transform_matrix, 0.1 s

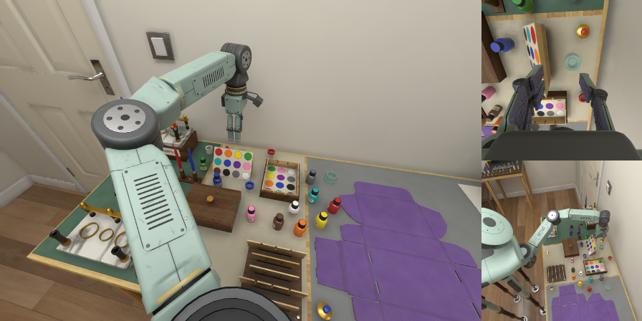R 822 -63 150, -1 0 -100, 92 -38 -1, 55. Base. Camera 238 -10 547, 73 -8 -68, -11 -99 0
matrix: 0.381 0.924 -0.010 0.822 0.925 -0.381 -0.001 -0.063 -0.005 -0.009 -1.000 0.150; gripper: 0.055
base: 0.000 0.000 0.000

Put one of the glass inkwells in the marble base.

matrix: 0.349 0.937 -0.001 0.844 0.937 -0.349 -0.003 -0.080 -0.003 0.000 -1.000 0.114
